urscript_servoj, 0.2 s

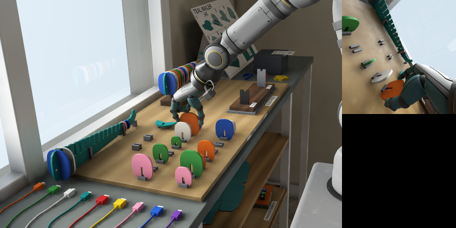R joints 23 10 7 119 -15 12 -7, 493 -129 57, 0 -25 -97, 100 0 0, 34, tips 13 6 105, 13 70 105, 5 37 62. Torso joints 516. Base. Camera 52 847 457, 42 -84 -34, -90 -43 -6
servoj([0.3977, 0.1771, 0.1270, 2.0841, -0.2613, 0.2022, -0.1290])
rq_move(147)
set_thumb([0.013, 0.006, 0.105])
set_index([0.013, 0.070, 0.105])
set_middle([0.005, 0.037, 0.062])
set_torso([0.516])
set_base([0.000, 0.000, 0.0000])

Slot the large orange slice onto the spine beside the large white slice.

servoj([0.3979, 0.1780, 0.1268, 2.0842, -0.2609, 0.2016, -0.1296])
rq_move(198)
set_thumb([0.014, 0.019, 0.104])
set_index([0.014, 0.056, 0.104])
set_middle([0.005, 0.037, 0.060])
set_base([0.000, 0.000, -0.0001])
